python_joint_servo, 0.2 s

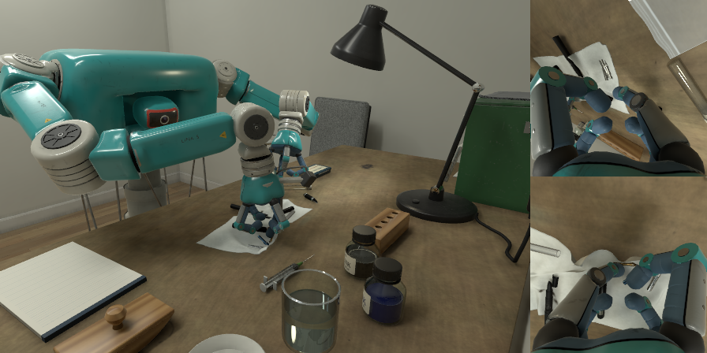R joints 71 21 -50 73 63 -93 163, 548 -53 12, 7 13 -99, -28 -95 -14, 6, tips 0 0 122, 19 0 91, 0 19 91, -19 0 91. L joints 45 50 -37 122 -109 77 -161, 429 129 45, 19 -51 -84, -63 60 -50, 6, tips 0 0 124, 20 0 91, 0 -19 91, -19 0 91. Torso joints 310. Camera 930 -500 315, -63 72 -31, 75 66 -1
right.servo_j([1.242, 0.372, -0.869, 1.282, 1.105, -1.622, 2.846])
right.gripper.move(0.006)
right.move_thumb(0.000, 0.000, 0.122)
right.move_index(0.019, 0.000, 0.091)
right.move_middle(0.000, 0.019, 0.091)
right.move_ring(-0.019, 0.000, 0.091)
left.servo_j([0.792, 0.866, -0.647, 2.132, -1.899, 1.336, -2.810])
left.gripper.move(0.006)
left.move_thumb(0.000, 0.000, 0.124)
left.move_index(0.020, 0.000, 0.091)
left.move_middle(0.000, -0.019, 0.091)
left.move_ring(-0.019, 0.000, 0.091)
torso.move(0.310)

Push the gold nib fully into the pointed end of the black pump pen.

right.servo_j([1.243, 0.371, -0.869, 1.281, 1.105, -1.622, 2.846])
right.move_thumb(0.000, 0.000, 0.123)
right.move_index(0.020, 0.000, 0.091)
right.move_middle(0.000, 0.019, 0.092)
right.move_ring(-0.020, 0.000, 0.090)
left.move_middle(0.000, -0.020, 0.091)
left.move_ring(-0.020, 0.000, 0.091)
